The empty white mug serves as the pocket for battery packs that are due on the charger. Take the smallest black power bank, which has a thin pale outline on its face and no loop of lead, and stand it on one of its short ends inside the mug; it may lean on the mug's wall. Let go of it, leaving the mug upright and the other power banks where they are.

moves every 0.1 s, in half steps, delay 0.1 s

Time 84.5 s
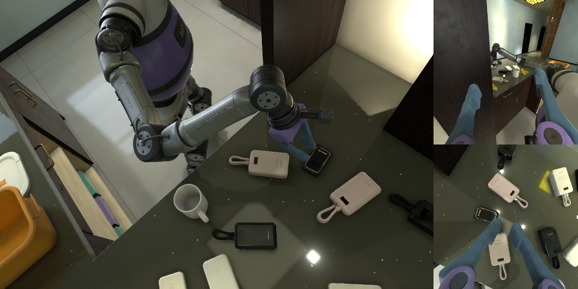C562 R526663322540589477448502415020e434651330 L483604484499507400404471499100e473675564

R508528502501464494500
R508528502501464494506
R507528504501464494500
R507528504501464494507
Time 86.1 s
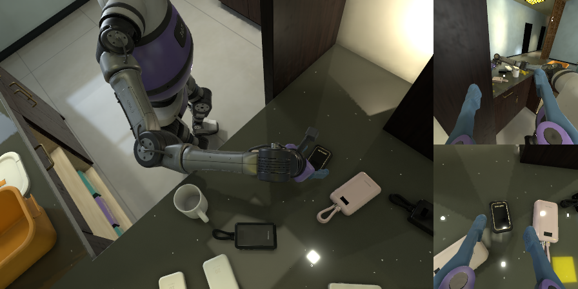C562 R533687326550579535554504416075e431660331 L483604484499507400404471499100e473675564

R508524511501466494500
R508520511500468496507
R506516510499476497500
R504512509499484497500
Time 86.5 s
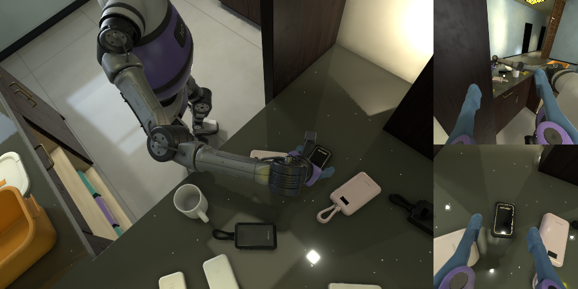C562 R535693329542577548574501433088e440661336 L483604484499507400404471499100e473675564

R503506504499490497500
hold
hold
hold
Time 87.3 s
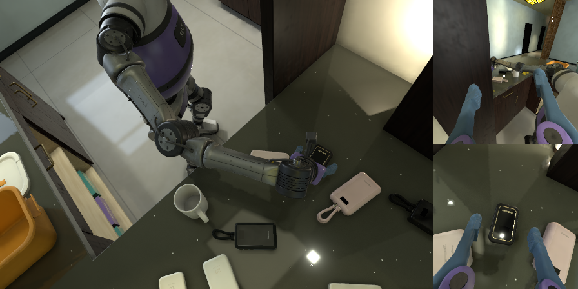C562 R537696331539576551580500440089e444661339 L483604484499507400404471499100e473676564

R515526518500498500500
R511522513
R509516512
R507514508
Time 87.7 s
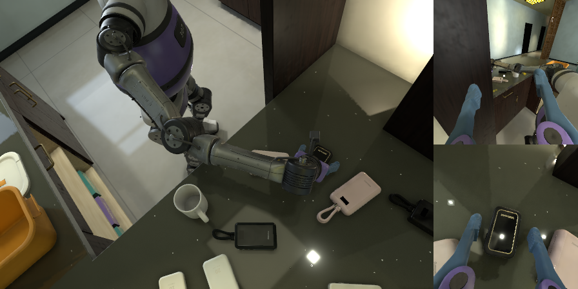C562 R540702335538576552581500441089e447662342 L483604484499507400404471499100e473675564

R504508505
hold
hold
R500500500500500500460
hold
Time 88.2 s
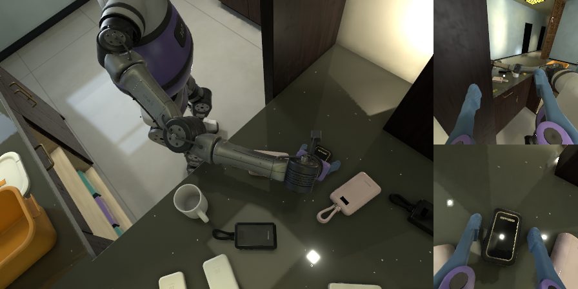C562 R541704336538576552581500441089e448663343 L483604484499507400404471499100e473675564

hold
hold
hold
hold
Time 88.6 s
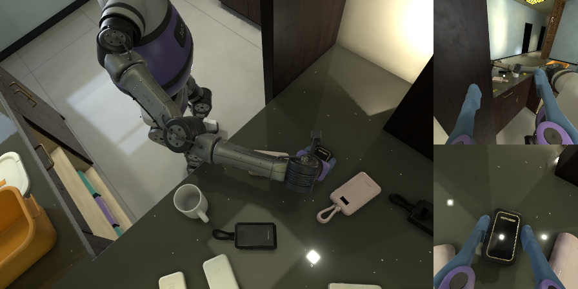C562 R541704336538576552581500441059e448663343 L483604484499507400404471499100e473676564

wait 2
R499478502
R497458501497500501500
R493444496489496503500
R486442492479490504500
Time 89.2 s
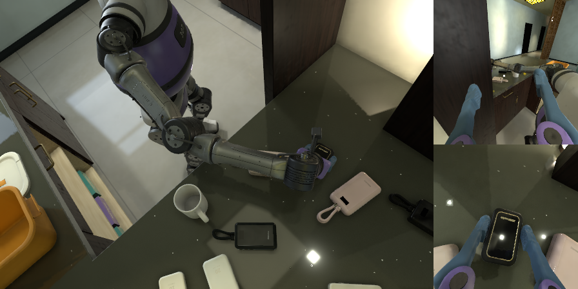C562 R541700336538577551581499441059e447662341 L483604484499507400404471499100e473676564

R478448490472486505500
R468456487469486506500
R460462485468486505500
R453470481467484506500
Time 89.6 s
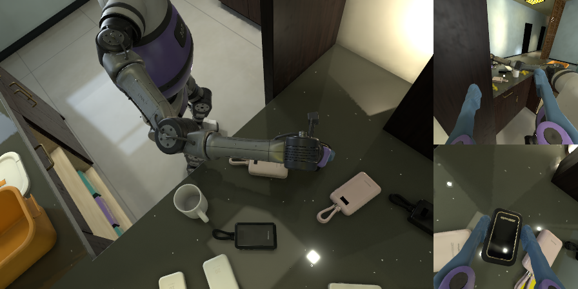C562 R536688334531587538586491449059e444656338 L483604484499507400404471499100e473676564

R450478479467484506500
R448482478467484506500
R446488477467484506500
R446490477468486507500
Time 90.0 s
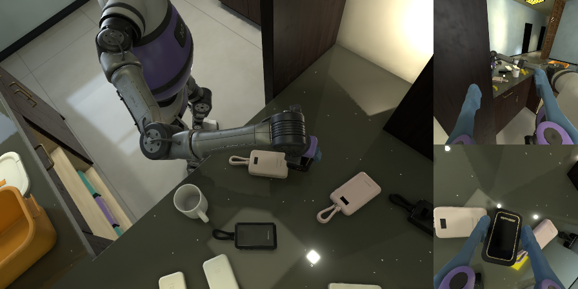C562 R525683330524596516591484463059e436653332 L483604484499507400404471499100e473676564

R444494478468486507500
R446496479467484506500
R446498477467484506500
R445498476467486506500
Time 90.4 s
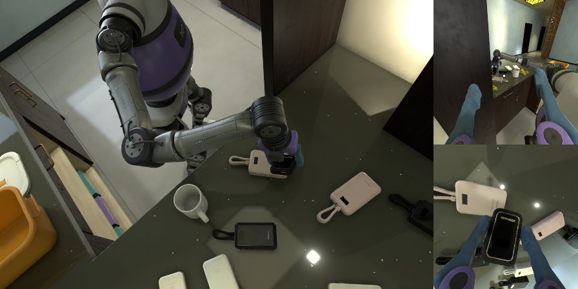C562 R513682325518598493596481479059e426650327 L483604484499507400404471499100e473676564

R445500476467486506500
R446500477467486506500
R446502477467486506500
R446506477467486506500
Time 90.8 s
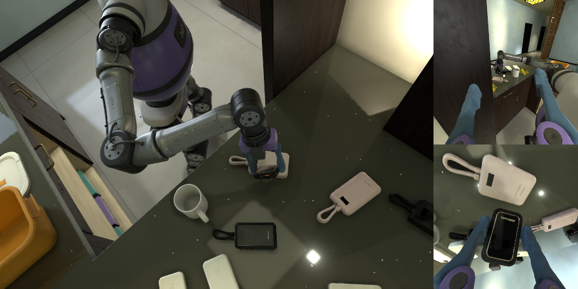C562 R501682319516594470598482495059e415646323 L483604484499507400404471499100e473676564

R448508478468484507500
R450512479468484507500
R452516480467486506500
R453522481467486506500
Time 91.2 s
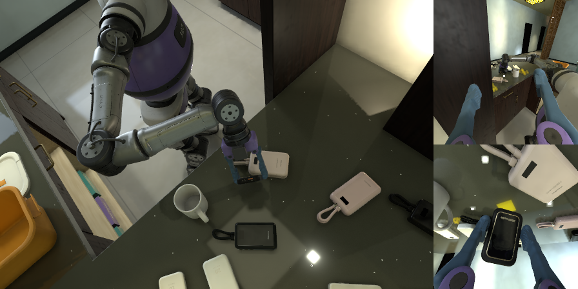C562 R489684314516584449599488511059e403641321 L483604484499507400404471499100e473676564

R461530483468486505500
R471536486469488506500
R483532493476490505500
R493524496485492503500
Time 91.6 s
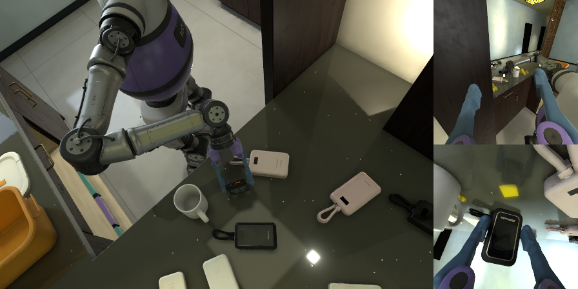C562 R480690311519570431597497523059e396637321 L483604484499507400404471499100e473676564

R498514499492496502500
R499504502497500501500
hold
hold
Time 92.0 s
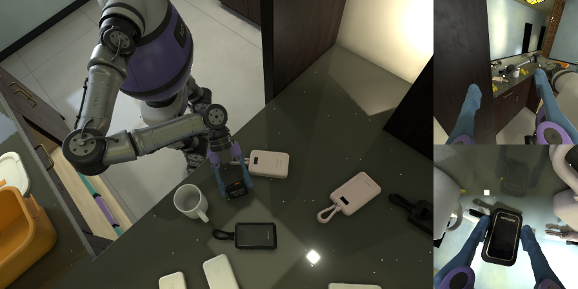C562 R479694310520564426596500527059e397637321 L483604484499507400404471499100e473675564

R500504500
R500510500499500502500
R499516502498500503500
R499516502
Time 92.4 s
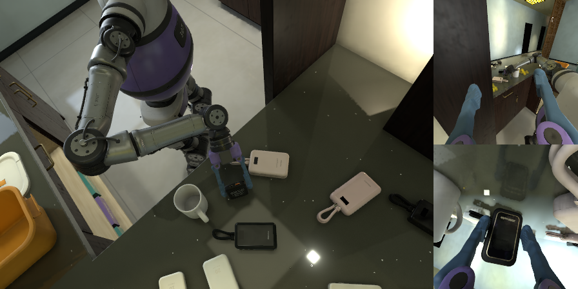C562 R479695310520564426596501527059e397638321 L483604484499507400404471499100e473675564

R500514500499500502500
R500510500
R500506500
hold
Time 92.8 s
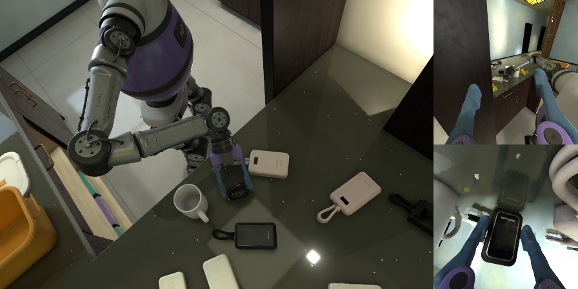C562 R479698310519564426596503527059e398639321 L483604484499507400404471499100e473675564

hold
hold
R499500502500500500525
hold
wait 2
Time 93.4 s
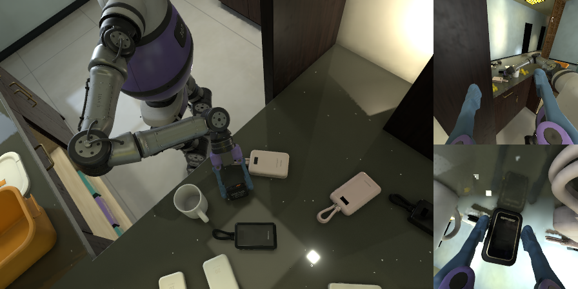C562 R479698311519564426596502527071e398639321 L483604484499507400404471499100e473675564

hold
hold
R498494508
R495482520
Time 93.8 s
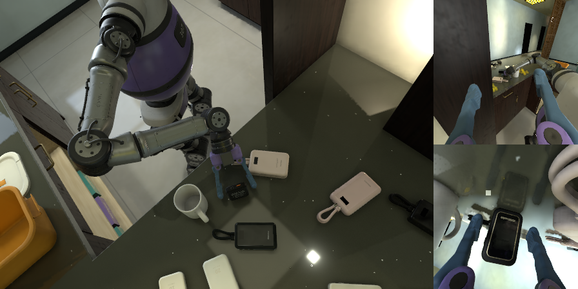C562 R479698311519564426596503527084e398639321 L483604484499507400404471499100e473676564

R493474528504504497500
R492474530510510494500
R493480526517518491500
R494486519522522489500
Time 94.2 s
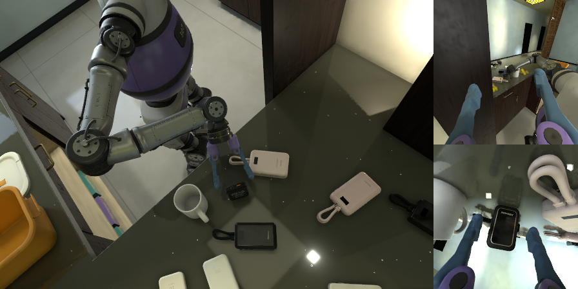C562 R477693317517568428598498522084e398639321 L483604484499507400404471499100e473676564

R497488514523524488500
R498486512523526488500
R498486512523524488500
R499484511524524486500
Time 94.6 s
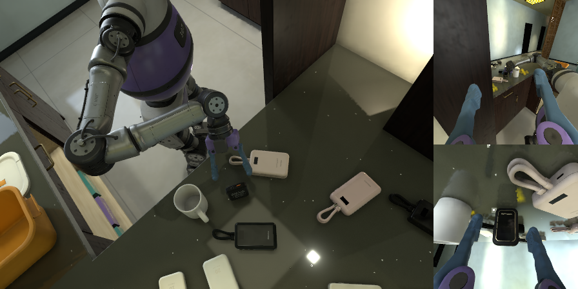C562 R477690320512578438599486502084e398638321 L483604484499507400404471499100e473676564

R499484506524524486496
R501484503523524488500
R505484498523524488493
R508486493523524488500
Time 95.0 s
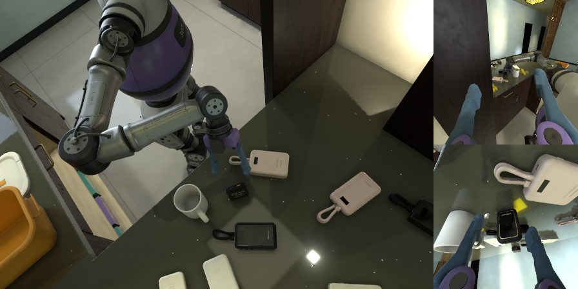C562 R477686322510587451595478480078e396636321 L483604484499507400404471499100e473676564

R506488490523524488497
R507490488523524488500
R508490486522524485496
R506492485522524485500
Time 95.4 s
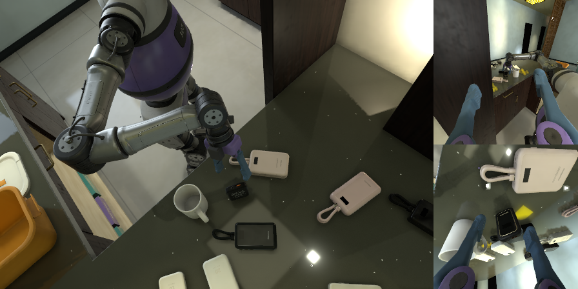C562 R479684319511593465587474458071e394635321 L483604484499507400404471499100e473676564

R503492486523524488497
R503492486523524488500
R503490486524524486496
R499490486522524485500
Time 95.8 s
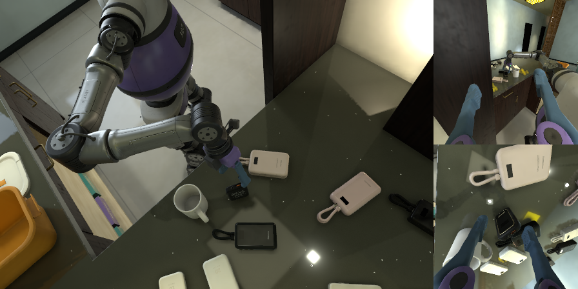C562 R479682316516597480574475438064e391632322 L483604484499507400404471499100e473676564

R496490486521524487497
R494490485523524488500
R494490485523524488496
R494490485523524488500
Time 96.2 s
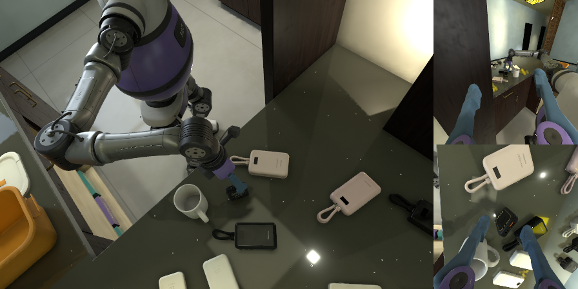C562 R479680313524597493558480421057e386629323 L483604484499507400404471499100e473676564

R492492489524524486497
R491492488524524486500
R491490488521522487496
R491490488520522488500
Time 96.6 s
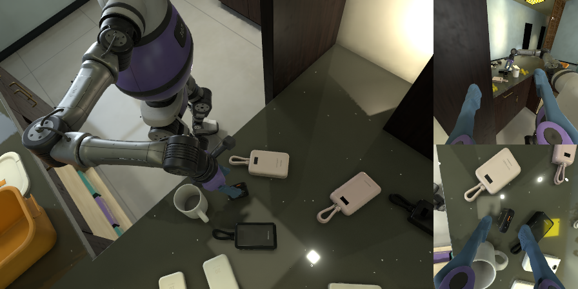C562 R477678310534594505541490409050e381626324 L483604484499507400404471499100e473676564

R491492491519520490497
R494494494514514492500
R496498495507508495500
R498500499504504497500
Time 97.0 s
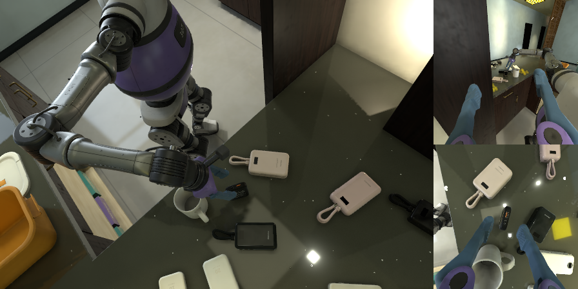C562 R475676308542590511528499404046e376625325 L483604484499507400404471499100e473676564

R500500500
hold
hold
R506516501
R513534505
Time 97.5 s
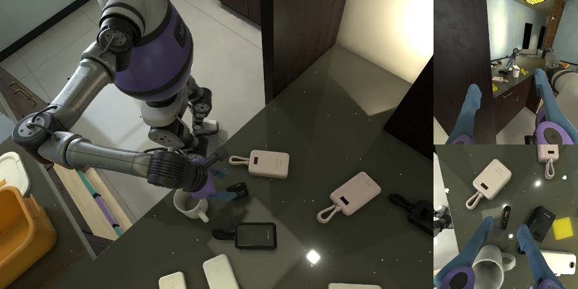C562 R475676308542590512527500404046e375624326 L483604484499507400404471499100e473675564

R519544506
R520544505
R516536504
R511528504
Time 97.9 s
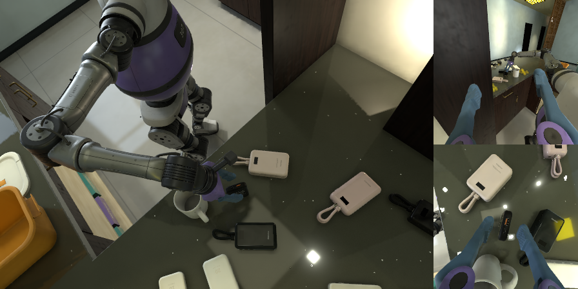C562 R479686309542590512527500404046e379626324 L483604484499507400404471499100e473675564

R507514504
R502504501
hold
R500498500500500500460
R500498500500500500460
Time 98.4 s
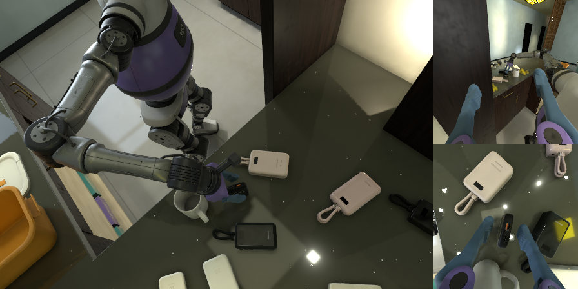C562 R481688310542590512527500404046e381627324 L483604484499507400404471499100e473675564

R500500500500500500460
R500500500500500500460
hold
hold
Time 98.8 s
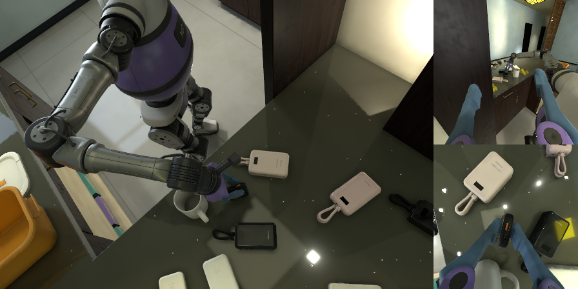C562 R481688310542590512527500404015e381627324 L483604484499507400404471499100e473675564

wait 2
R500482500e496508500
R500462500500502500500e493506501
R500440500500508500500
R498424499500516500500
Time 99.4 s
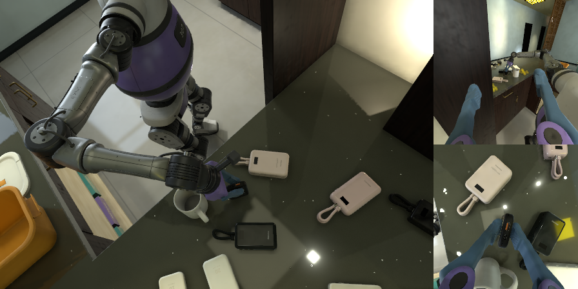C562 R481684310542590512526500404015e380628324 L483604484499507400404471499100e473675564

R493412496500526500500
R484410496500530500500
R463422493500532500500
R439438486500534500500
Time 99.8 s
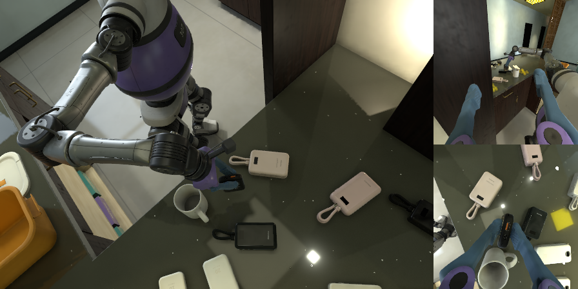C562 R479666309544590504509500400015e377625325 L483604484499507400404471499100e473675564

R420464483500534500500
R411488482500532500500e420474540
R413502483502530501500e424484542
R421508485502528501500
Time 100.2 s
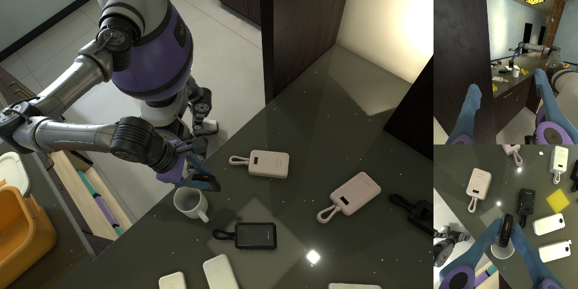C562 R462657306543590492483499402015e362619332 L483604484499507400404471499100e473676564

R438510488500522500500
R457506492500516500500
R477502496
hold
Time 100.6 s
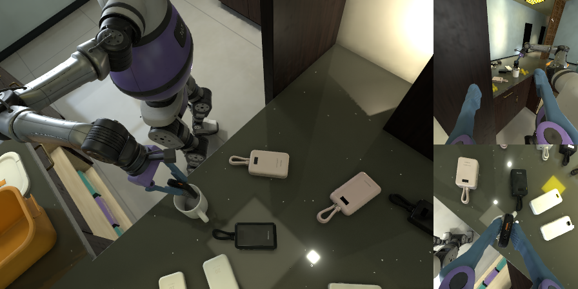C562 R448659303542590485466500406015e350616340 L483604484499507400404471499100e473675564

hold
hold
R498512499
R497524498
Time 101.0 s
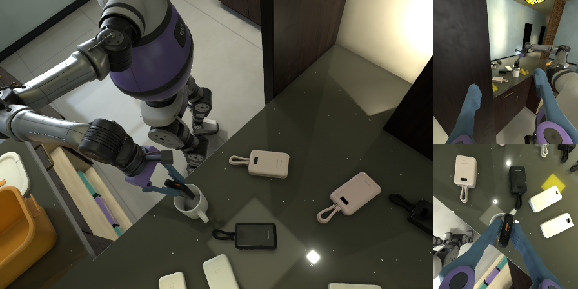C562 R447659303541590485465500406015e350616341 L483604484499507400404471499100e473675564

R498538499
R500550500
R500558500
R500560500
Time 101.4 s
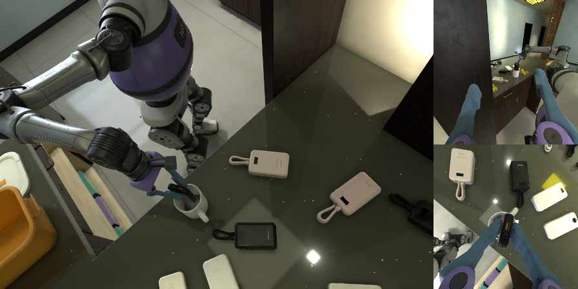C562 R447668303541590485465500406015e350617341 L483604484499507400404471499100e473675564

R500558500
R499554502e503510495
R499542502e503510495
R500530500e505506496
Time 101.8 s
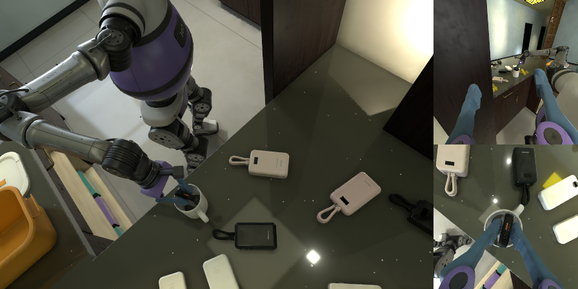C562 R447681303541590485465500406015e350618340 L483604484499507400404471499100e473675564

R500522500
R498516499
R498508499
R500502500
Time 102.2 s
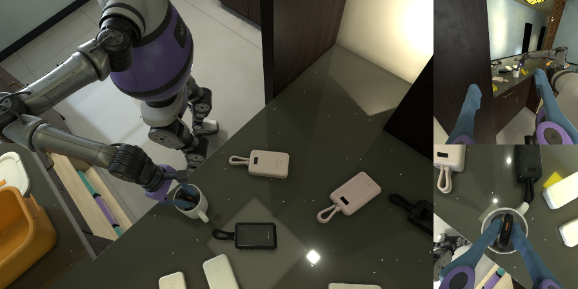C562 R447687303541590485465500406015e351619339 L483604484499507400404471499100e473675564

hold
hold
R500502500500500500511
hold
hold
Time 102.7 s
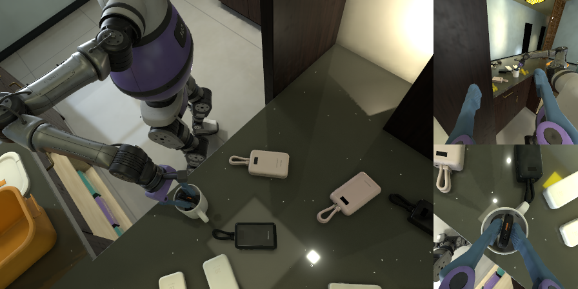C562 R447687303541590485465500406015e351619339 L483604484499507400404471499100e473676564

hold
R500492500
R499480502
R497468501
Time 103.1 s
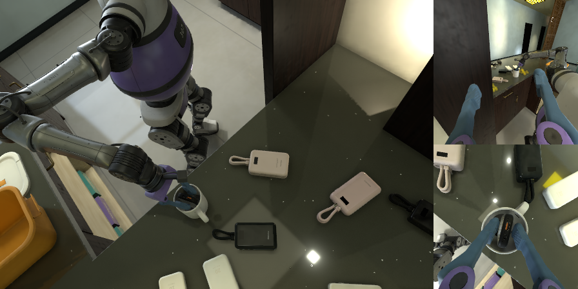C562 R447686303541590485465500406026e351619339 L483604484499507400404471499100e473676564

R497456501
R495442502500500500540
R492428502500500500540e487496511
R486420504500500500540e487498511
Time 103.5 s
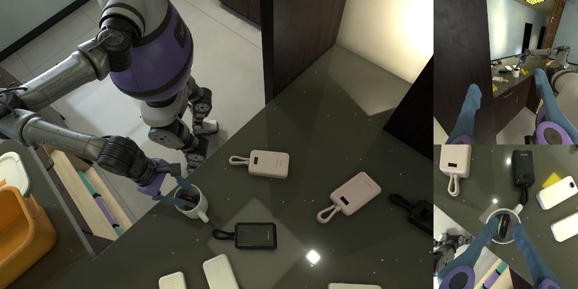C562 R446674303541590484465500406038e349617341 L483604484499507400404471499100e473676564

R483422506500500500530
R485436506
R488454505
R494472503
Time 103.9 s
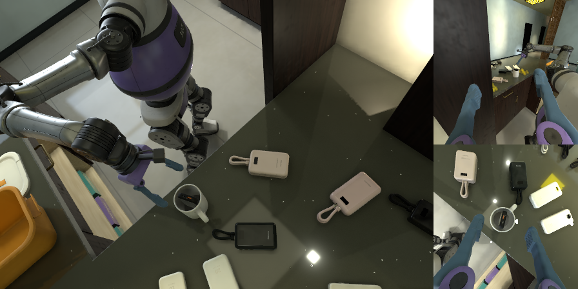C562 R442659305541590484465500406080e346616344 L483604484499507400404471499100e473676564

R497488501
hold
hold
hold
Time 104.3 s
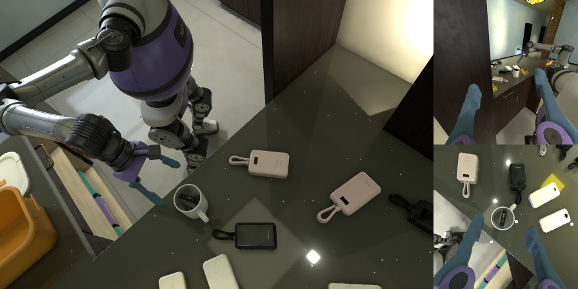C562 R442656305541590484465500406080e346615345 L483604484499507400404471499100e473676564

hold
hold
hold
hold
